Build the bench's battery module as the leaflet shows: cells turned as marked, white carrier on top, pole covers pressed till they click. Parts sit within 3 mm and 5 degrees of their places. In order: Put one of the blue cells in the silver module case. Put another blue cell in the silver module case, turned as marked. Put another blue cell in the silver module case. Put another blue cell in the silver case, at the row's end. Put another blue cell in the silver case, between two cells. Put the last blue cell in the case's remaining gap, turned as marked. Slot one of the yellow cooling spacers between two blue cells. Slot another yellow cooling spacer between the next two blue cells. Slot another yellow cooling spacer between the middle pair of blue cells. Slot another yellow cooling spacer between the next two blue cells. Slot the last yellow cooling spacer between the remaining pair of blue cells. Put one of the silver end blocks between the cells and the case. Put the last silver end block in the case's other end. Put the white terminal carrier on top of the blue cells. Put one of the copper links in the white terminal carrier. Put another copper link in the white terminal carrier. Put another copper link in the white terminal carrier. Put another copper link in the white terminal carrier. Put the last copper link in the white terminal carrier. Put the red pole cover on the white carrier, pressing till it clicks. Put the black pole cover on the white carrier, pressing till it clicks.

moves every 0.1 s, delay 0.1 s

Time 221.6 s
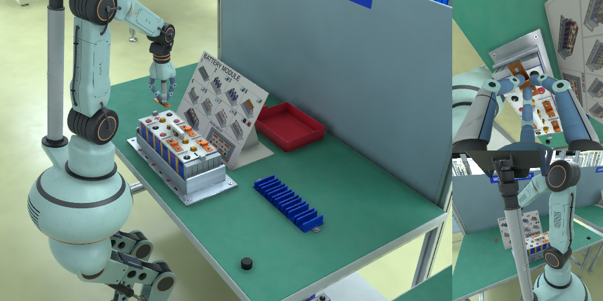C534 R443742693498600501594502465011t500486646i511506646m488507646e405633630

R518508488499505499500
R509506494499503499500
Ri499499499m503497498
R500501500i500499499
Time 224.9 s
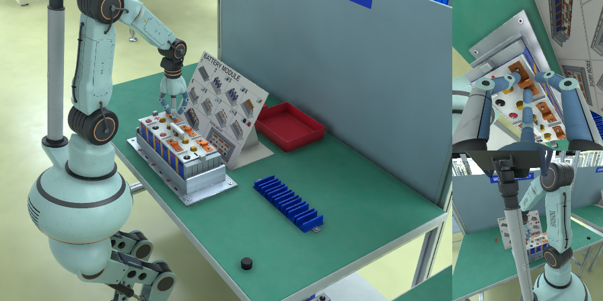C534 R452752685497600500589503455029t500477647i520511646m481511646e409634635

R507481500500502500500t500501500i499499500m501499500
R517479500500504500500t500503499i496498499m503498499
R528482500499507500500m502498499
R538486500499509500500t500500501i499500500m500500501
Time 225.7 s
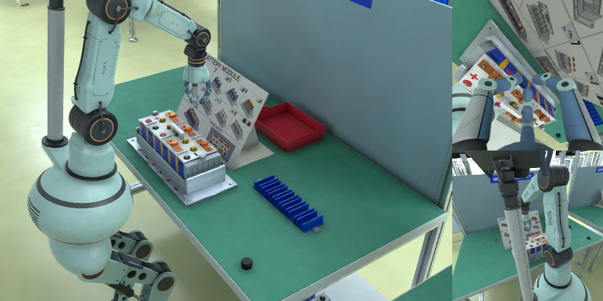C534 R474742685497600501579502439020t500481646i515509645m484509645e414636639

R512507500500503499500i502501501
R504503500
hold
hold
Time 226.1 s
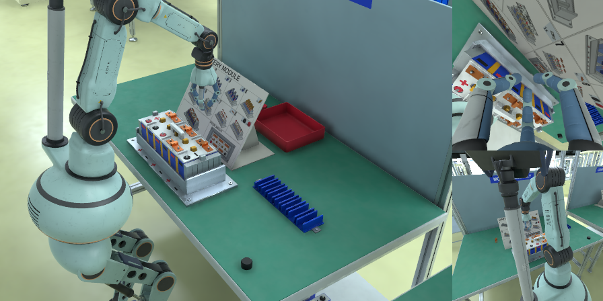C534 R479744685498600500576502436024t500480646i517510646m482510646e419637642

hold
B500504500
B500509500
B501513500
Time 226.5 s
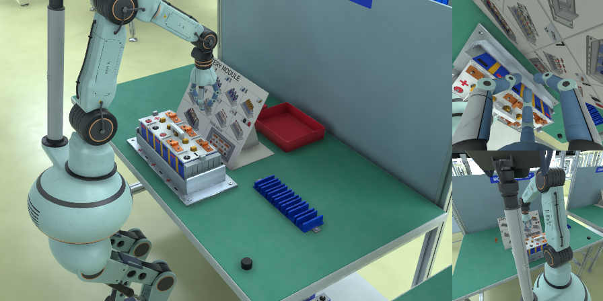C534 R479744685498600501577502436025t500480646i517510646m482510646e418637642

B501517500
B501521500
B501525500
B501528500
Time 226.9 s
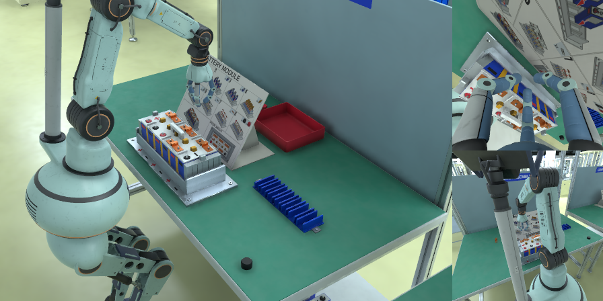C534 R474744692498600500577502436025t500480646i517510646m482510646e415637648

B501531500
B501534500
B501535500
B501536500
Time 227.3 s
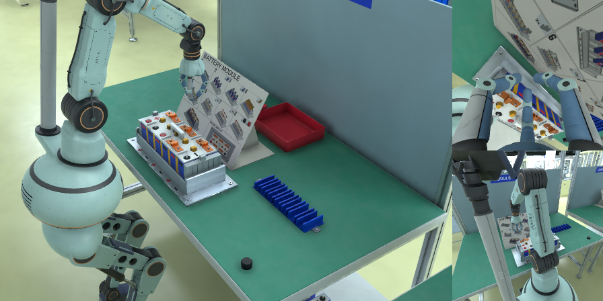C534 R468744703498600500577501436025t500480646i517510646m482510646e408637660

B501537500
B501536500
B501536500
B501536500
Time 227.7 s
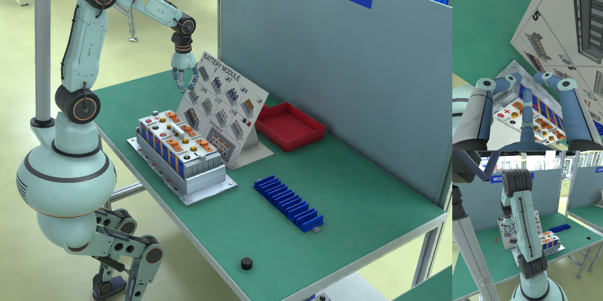C534 R459744718498600500577501436025t500480646i517510646m482510646e400637674

B501535500
B501532500
B501530500
B501527500
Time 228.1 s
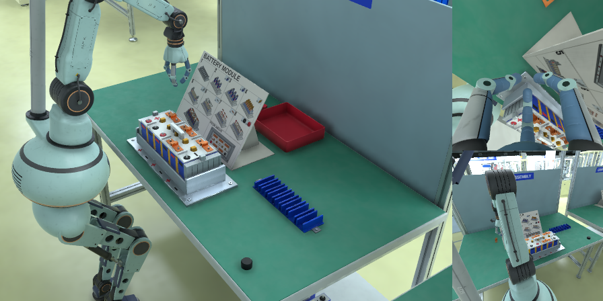C534 R451744732499600500577501436025t500480646i517510646m482510646e392637687

B501523500
B501520500
B501516500
B501512500
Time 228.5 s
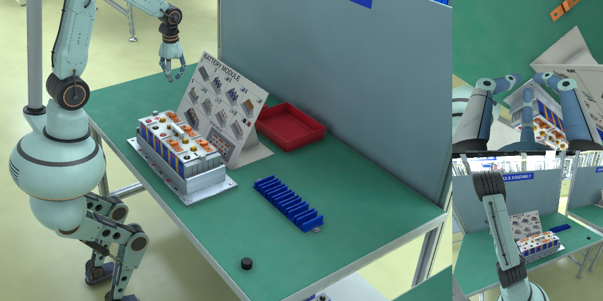C534 R446744739499600500577501436025t500480646i517510646m482510646e386637696

B500508500
hold
hold
B500501500
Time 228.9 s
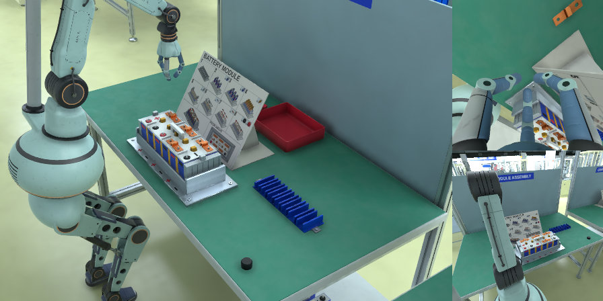C534 R444744743499600500577501436025t500480646i517510646m482510646e384637699

B500502500
B500504500
B500505500
B500505500
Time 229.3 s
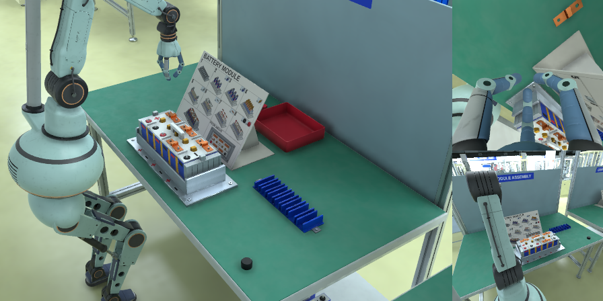C534 R444744743498600500577501436025t500480646i517510646m482510646e384637700

B501505500
B501506500
B500507500
B500508500
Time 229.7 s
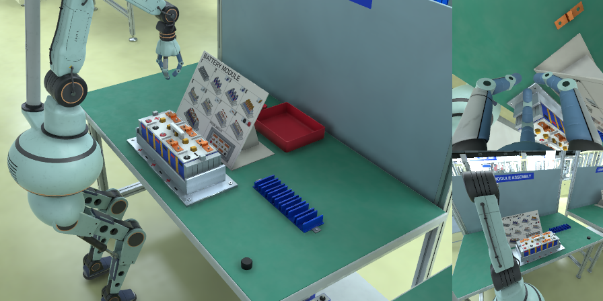C534 R443744746498600500577501436025t500480646i517510646m482510646e383637702

B500509500
B500509500
B500509500
B501510500
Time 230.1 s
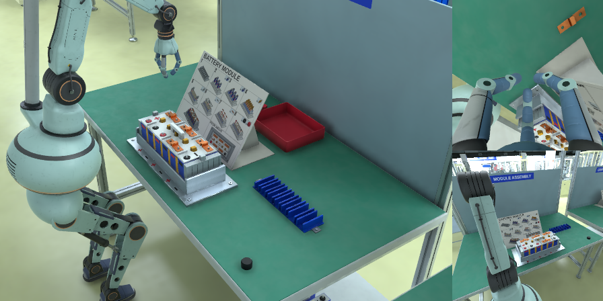C534 R441744749498600500577501436025t500480646i517510646m482510646e381637705

B501510500
B500511500
B500511500
B500511500
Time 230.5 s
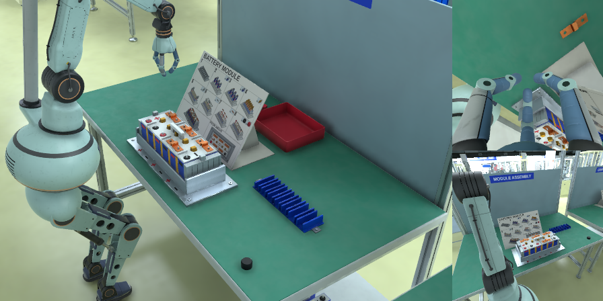C534 R438744753498600500577501436025t500480646i517510646m482510646e379637709

B501510500
B501510500
B500510500
B500510500
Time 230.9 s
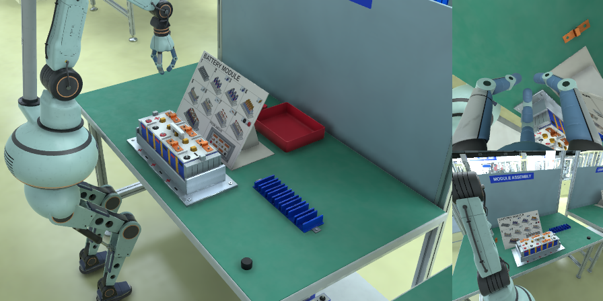C534 R436744757498600500577501436025t500480646i517510646m482510646e376637713

B500510500
B500510500
B500509500
B501508500
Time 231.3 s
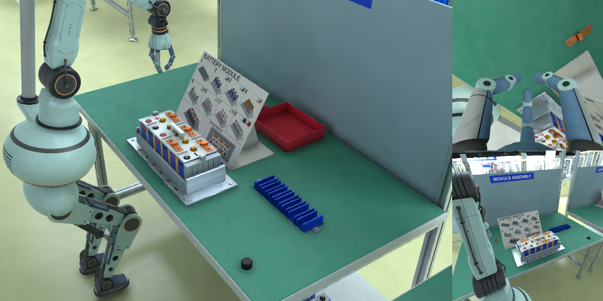C534 R434744760498600500577501436025t500480646i517510646m482510646e374637717

B501508500
B500507500
B500506500
B500505500
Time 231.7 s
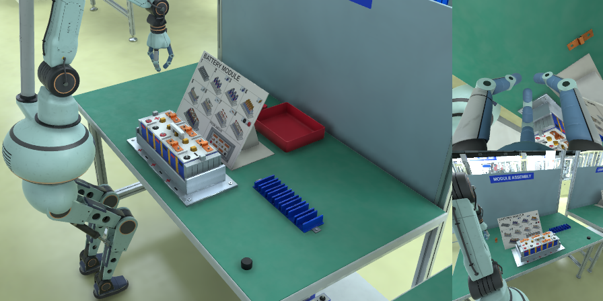C534 R432744764498600500577501436025t500480646i517510646m482510646e372637720

B500505500
B500504500
B500503500
B500502500
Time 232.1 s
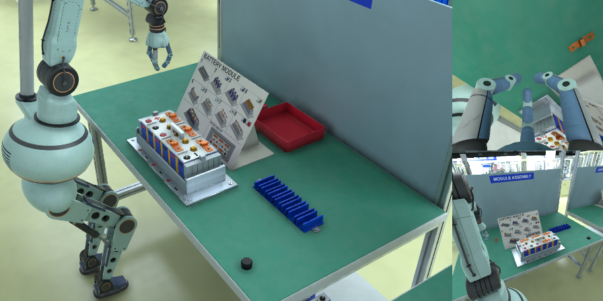C534 R431744765499600500577501436025t500480646i517510646m482510646e371637722

hold
hold
hold
hold
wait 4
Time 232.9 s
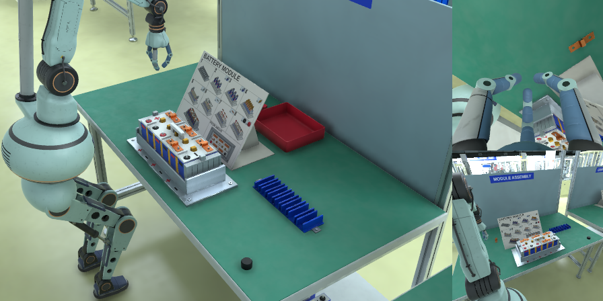C534 R431744765498600500577501436025t500480646i517510646m482510646e371637722

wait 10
R508504501500502500500
R518509502500505500500
R528515503500507500500
R535519504500509499500
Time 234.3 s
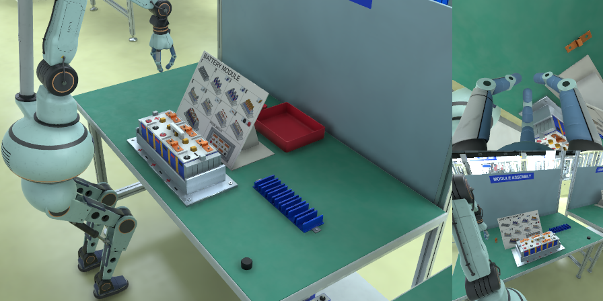C534 R436747766498600500573502432025t500480646i517510646m482510646e374639724

R540523504500510499500
R543525505499511499500
R540524505499510499500
R535522504500509499500
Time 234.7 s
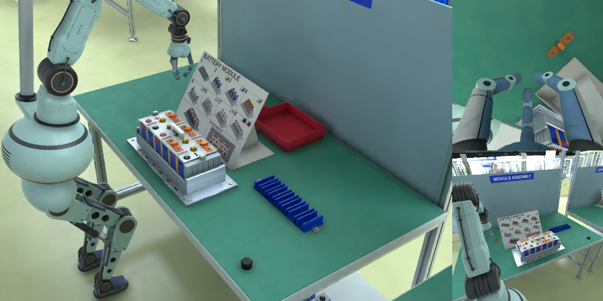C534 R454757768498600499562501421025t500480646i517510646m482510646e389647731

R527517502500507498500
R518512502500505498500
R509506501
R503502500
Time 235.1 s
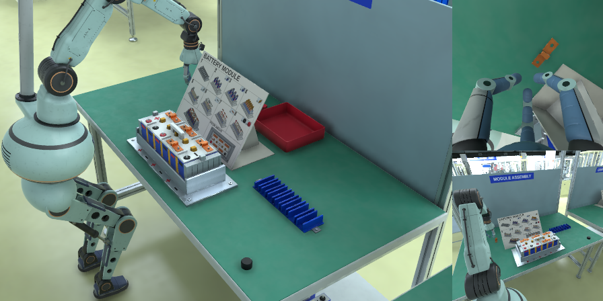C534 R464763769500600499554500416025t500480646i517510646m482510646e399654735

hold
hold
R505504501500502500500
R512509502500503500500
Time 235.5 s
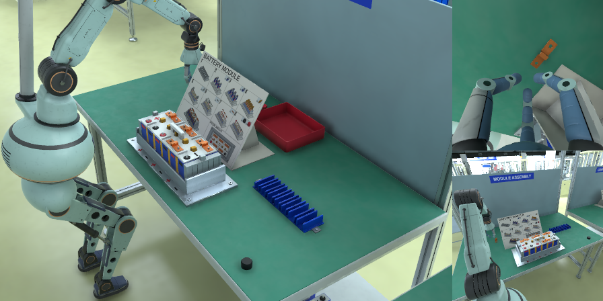C534 R465764769500600500554499416025t500480646i517510646m482510646e399655736

R518514502500504500500
R521517502500506500500
R521519502500506499500
R518520502500504499500
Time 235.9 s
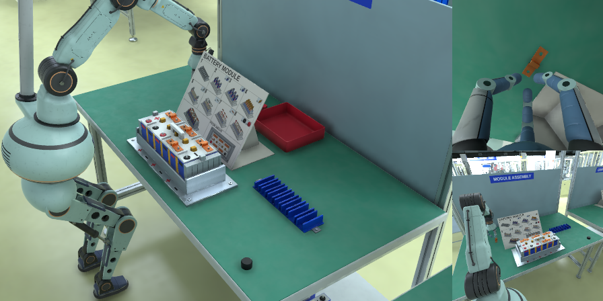C534 R473770769500600499547499412025t500480646i517510646m482510646e406661738

R513518502500503500500
R507514501501502500500
R503507500501501499500
hold
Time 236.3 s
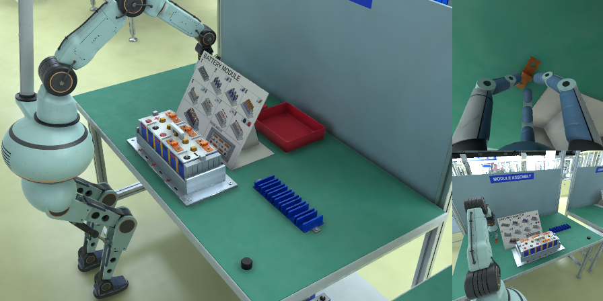C534 R478777770500600500543500410025t500480646i517510646m482510646e412668739

R500500500
hold
R499501500
R496506502
R494510504500499500500
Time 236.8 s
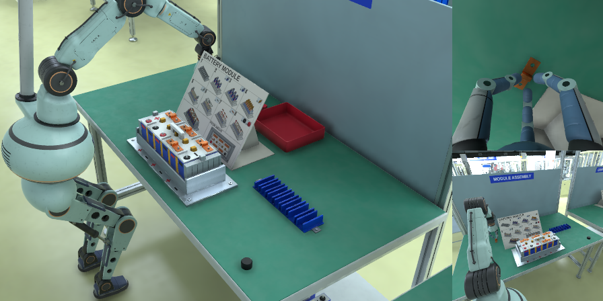C534 R478778770500600500543500410025t500480646i517510646m482510646e412668739

R496509503
R498506501
R499507500
R500509500
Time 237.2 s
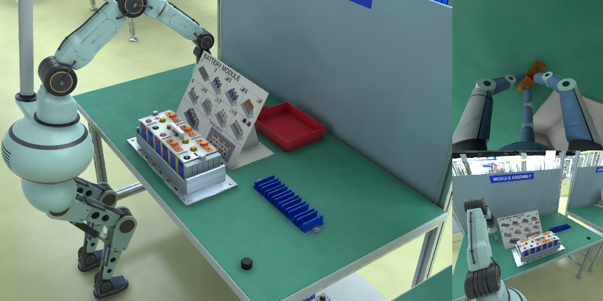C534 R477781771501600500544500410025t500480646i517510646m482510646e412669740

R500506500
R500502500
hold
Rt500504500i496498500m504498500
hold
